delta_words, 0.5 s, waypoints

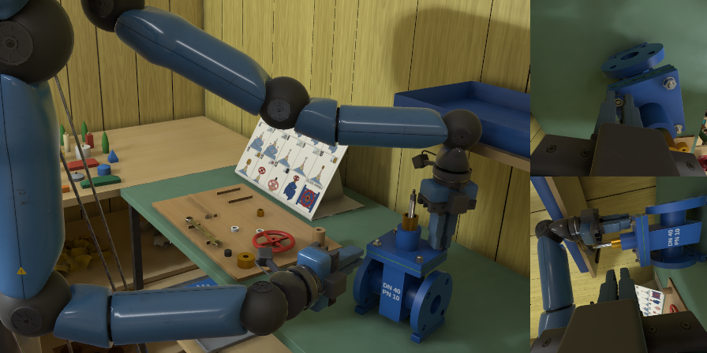R 161 506 921, 69 0 72, 0 100 0, 7. L 347 536 1046, -3 100 2, -97 -2 -26, 12. Base. Camera 1497, 1 37 93, 100 -2 0

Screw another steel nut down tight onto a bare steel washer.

R right 0 open 2 L left 1 near 1 tipnear 2 cw 66 tipleft 2 close 3 B500500499
